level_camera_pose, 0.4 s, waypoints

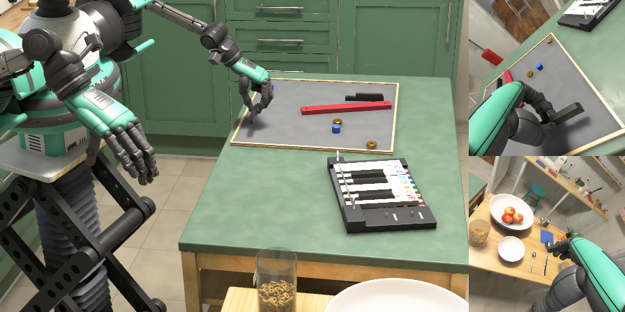R -208 576 1098, 1 100 0, 89 -1 -45, 96, tips 15 -12 123, 21 106 124, 4 106 125, -13 107 122, -28 104 102. L 20 843 1913, 0 100 0, -99 0 16, 6, tips 15 -36 124, 23 -57 126, 7 -58 125, -10 -41 57, -22 -41 52. Base. Camera 915, -2 46 89, 100 4 0
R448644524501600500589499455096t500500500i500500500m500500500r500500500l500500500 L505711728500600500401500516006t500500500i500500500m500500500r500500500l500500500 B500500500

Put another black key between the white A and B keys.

L519707710501600500404501473000t503484495i498509497m499507497r499497498
